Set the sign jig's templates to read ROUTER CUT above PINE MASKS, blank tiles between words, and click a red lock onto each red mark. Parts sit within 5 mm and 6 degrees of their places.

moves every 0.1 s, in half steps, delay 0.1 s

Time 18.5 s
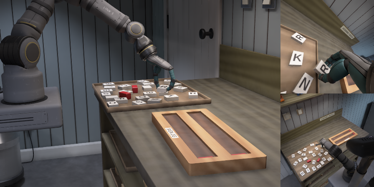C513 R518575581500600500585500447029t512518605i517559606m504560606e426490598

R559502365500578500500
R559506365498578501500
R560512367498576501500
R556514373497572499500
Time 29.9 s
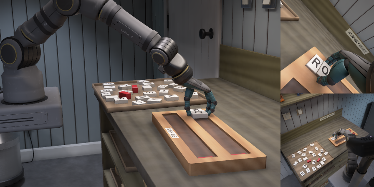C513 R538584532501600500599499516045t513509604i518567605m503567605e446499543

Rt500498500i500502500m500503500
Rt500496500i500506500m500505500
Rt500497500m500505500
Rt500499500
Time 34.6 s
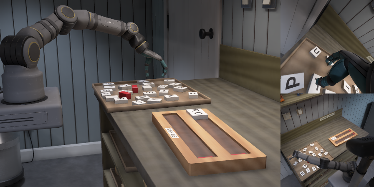C513 R510579669500600500600500490054t513506604i518573605m503573605e424517621

B522510500
B534516500
B538519500
B533516500
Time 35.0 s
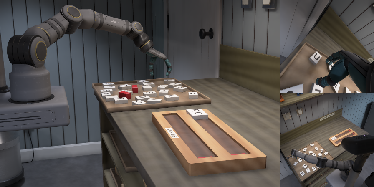C513 R519579676500600500600500490054t513506604i518573605m503573605e434517629

B519510500
hold
hold
hold
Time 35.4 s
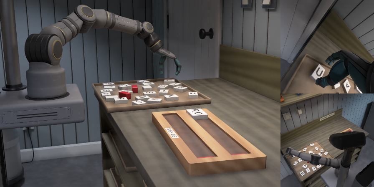C513 R525579681500600500600500490054t513506604i518573605m503573605e438517633

hold
hold
hold
R499510498
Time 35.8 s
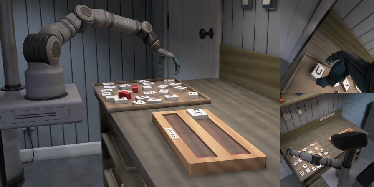C513 R525579681500600500599500490054t513506604i518573605m503573605e438517633

R500522500
R498532501
R500532500
R500524500
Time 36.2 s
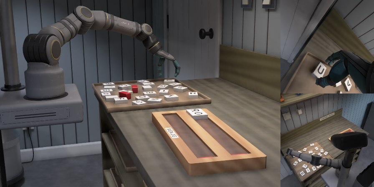C513 R525583681500600500599500490054t513506604i518573605m503573605e438519634

R501516497
R501508497
R499504498
R497502499
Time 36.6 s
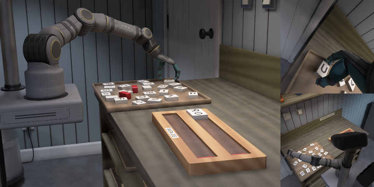C513 R525586681500600500600500490054t513506604i518573605m503573605e439520634

R496500500
R496498500
R495498498
hold
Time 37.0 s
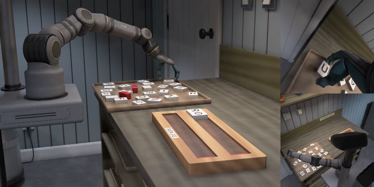C513 R524587682500600500600500490055t513506604i518573605m503573605e438520634

R499500498
R506500499
R510502498
R507506497
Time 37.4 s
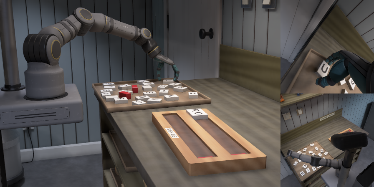C513 R524587682500600500600500490055t513506604i518573605m503573605e438520634

R504508498t500503500i500497500m500497500
R502508499t500505500i500495500m500495500
Rt500505500i500495500m500495500
Rt500505500i500495500m500495500
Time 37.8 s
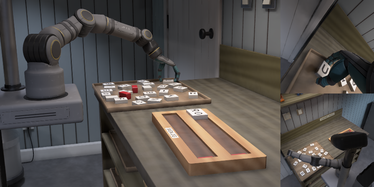C513 R525588682500600500600500490048t513509605i518569605m503570605e439521634

Rt500504500i500495500m500495500
Rt500499500i500499500m501500500
Rt500505500i500498500m500499500
Rt500511499i500495500m500498500
Rt501515498i500492499m500496499
R501488497
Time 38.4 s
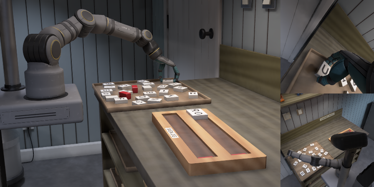C513 R525588682500600500600500490043t513511605i518567606m503567605e439521634

R501476497t501514498i500490499m500493499
R501460497
R501450493
R503448472500498500500
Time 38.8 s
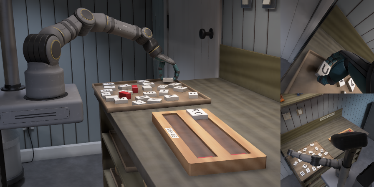C513 R525584681500600500600500490042t513512604i518566606m503567605e438518633

R504452447
R509464410500496500500
R511476380500494500500
R514488357500494500500
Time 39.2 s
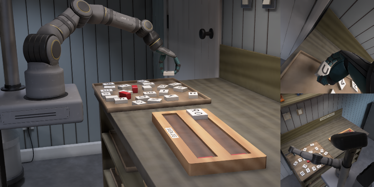C513 R526576671500600500600500492042t513512605i518566606m503567606e435506629

R515494346500492500500
R515498341498492501500
R515500341498492501500
R513500342498492501500
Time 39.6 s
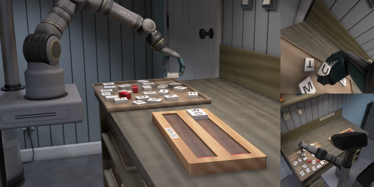C513 R529575644500600500600500497042t513512605i518566606m503566606e436493617

R515500341500492500500
R515500341501494502500
R515500341501494502500
R516498343500492500500
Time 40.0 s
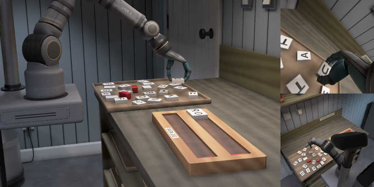C513 R531576616500600500600500501042t513512605i518566606m503566606e441485600

R516498343500492500500
R515498341500492500500
R516498339498492501500
R516496339500492500500
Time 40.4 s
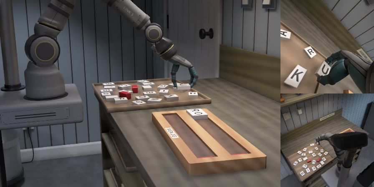C513 R534576589500600500600500506042t513512605i518566606m503566606e446482580

R516498339500492500500
R516500339500494500500
R516500339500494500500
R514504339500492500500e512534415
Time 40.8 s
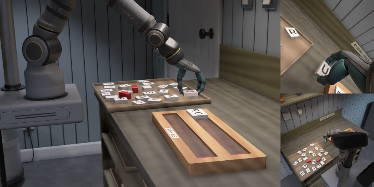C513 R537575561499600500599501511042t513512605i518566606m503566606e447485562

R513510342500492500500
R514514353499492498500
R513516369499494498500
R510514401
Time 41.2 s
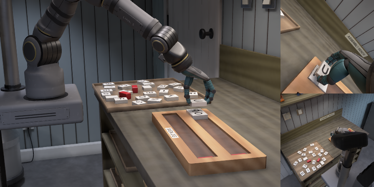C513 R539577534500600500599500516042t513512605i518566606m503566606e450493548

R506512436500498500500
R503506468
hold
hold
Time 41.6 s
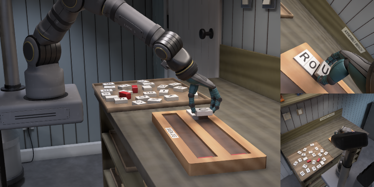C513 R540579523500600500598500517042t513512605i518566606m503566606e451497544

hold
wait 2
R499500503
R500500504
hold
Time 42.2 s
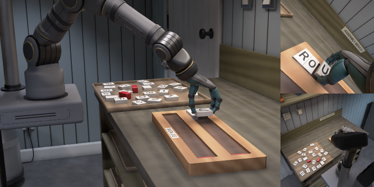C513 R540579523500600500599500517042t513512605i518566606m503566606e451496544

hold
hold
R498508501
R496516502
R497520503
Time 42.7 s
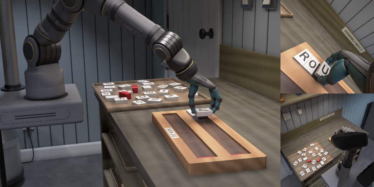C513 R540580523500600500599500517042t513512605i518566606m503566606e451497544

R499516503
R499512503
R501510502t500511499i499493499m501496499
R501508502t500504500i500498500m500499500
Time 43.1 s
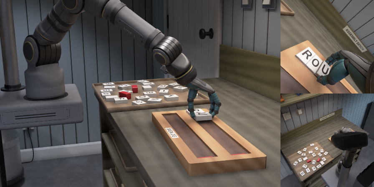C513 R540583524500600500599500517042t513512605i518566606m503566605e452497543

Rt500499500i500501500m500501500
Rt500499500m500501500
Rt500498500i500502500m500502500
Rt500498500i500503500m500503500
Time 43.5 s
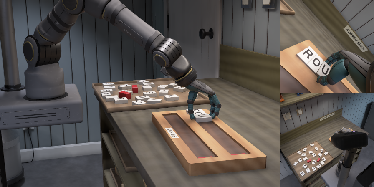C513 R540584524500600500599500517045t513509605i518568606m504568606e452498543

Rt500495500i500506500m500506500
Rt500497500
Ri500503500m500503500
hold
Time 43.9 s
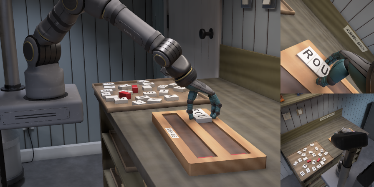C513 R540584524500600500599500517055t513506605i518573606m504573606e452498543

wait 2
R500494500
R501486502
R500476509500502500500
R500470520500506500500
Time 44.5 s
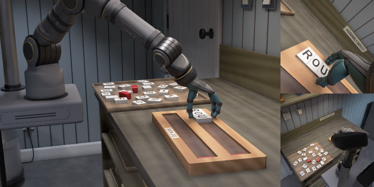C513 R540582524500600500599500517055t513506605i518573606m504573606e451497544

R498468549500512500500
R495470581500520500500t500502500i500499500m500497500
R493478620500528500500t500505500i500497500m500495500
R492486642500536500500m500495500
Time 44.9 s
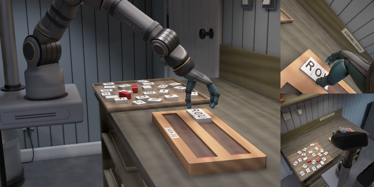C513 R539577537500600500600500506051t513507605i518572606m504571606e449489553

R492494651500538500500t500504500i500497500m500496500
R492496651500538500500t500503500i500496500
R492496647500536500500e493486639
R494496646500536500500t500502500i500499500m500498500e488498637
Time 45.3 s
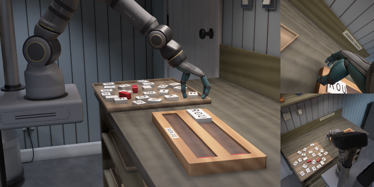C513 R537576563499600500599500483043t513512605i518568606m504567606e449484577

R493498648500536500500t500501500i500498500m500499500e482512638
R494498655500538500500e476526645
R493496662499540498500e469540644
R494494665499542498500
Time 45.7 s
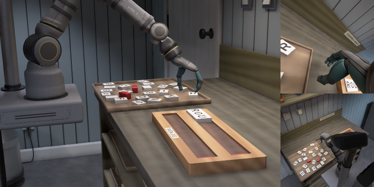C513 R536576589499600500592501462041t513512605i518566606m504566606e445487601

R492498666499542498500
R492500666499542498500
R492504666500540500500
R492508664502540499500
